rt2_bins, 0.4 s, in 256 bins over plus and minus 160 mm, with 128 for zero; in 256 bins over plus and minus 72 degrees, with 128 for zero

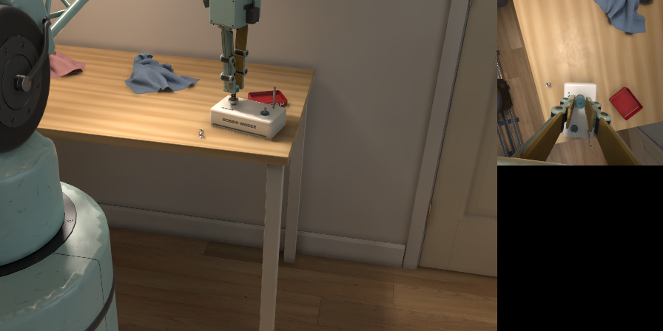R 1066 -71 120, 0 0 -100, 93 -36 0, 27. Camera -498 -382 768, 86 15 -49, 18 -98 3

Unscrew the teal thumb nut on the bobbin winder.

0 128 128 128 128 128 189 229
